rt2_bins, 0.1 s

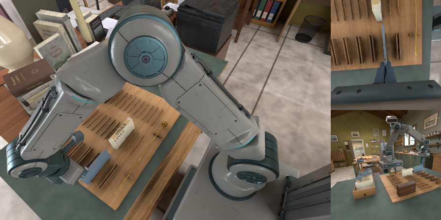R 489 254 113, 0 -18 -98, -100 0 0, 3. Base. Camera 156 260 697, 32 -50 -81, -86 -52 -2

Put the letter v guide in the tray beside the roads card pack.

0 122 127 144 128 128 128 255 128 128 128
